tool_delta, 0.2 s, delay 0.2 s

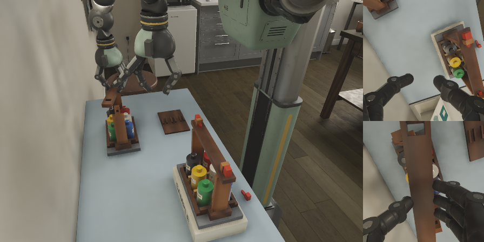R -247 422 835, 2 100 -1, 100 -2 1, 26, tips 0 -23 144, 23 21 147, 0 21 146, -23 21 146. L -61 291 569, -1 100 2, 98 2 -21, 28, tips 0 23 145, 23 -98 133, 0 -22 146, -23 -100 131. Base. Camera 657, 0 57 82, 100 0 0

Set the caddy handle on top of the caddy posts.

R500500503500500500485t500522491i500488496m500487496r500487496 L500500500500500500501t500500500i500496496m500500500r500496496 B500500500
